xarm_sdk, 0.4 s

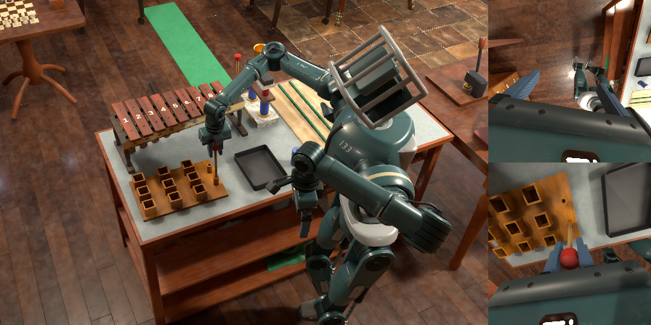R 488 -275 186, 0 0 -100, -96 -29 0, 26. L 292 297 508, 0 0 -100, 0 -100 0, 110. Base. Camera 532 1145 1577, -8 -70 -71, -100 8 2
right.set_servo_cartesian([487.7, -275.5, 185.9, -179.8, -0.2, -72.9])
right.set_gripper_position(203)
left.set_servo_cartesian([292.0, 296.5, 508.5, -180.0, 0.0, -0.1])
left.set_gripper_position(850)
base.move(0.0, 0.0, 0.0)

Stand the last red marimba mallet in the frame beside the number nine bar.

right.set_servo_cartesian([486.9, -279.2, 261.7, -179.6, -0.2, -73.1])
right.set_gripper_position(0)
left.set_servo_cartesian([291.9, 296.5, 508.5, -180.0, 0.0, -0.1])
base.move(-0.1, 0.0, 0.0)
